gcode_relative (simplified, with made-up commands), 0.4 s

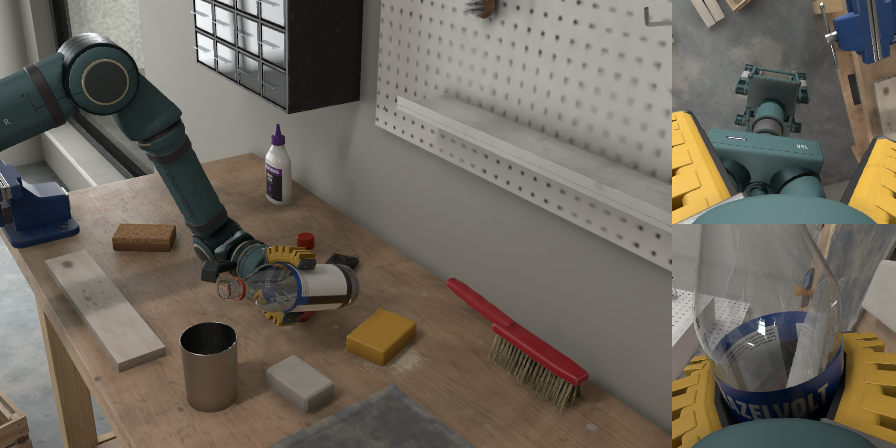R 135 -759 120, -77 -64 0, -23 27 -93, 63. L 465 -14 427, 0 0 -100, 0 -100 0, 87. Camera -804 -752 714, 89 -6 -46, -5 -100 2

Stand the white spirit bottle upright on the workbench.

T1 G91 G1 X17.6 Y2.3 Z20.8 A9.7 B8.1 C2.9 S54.4
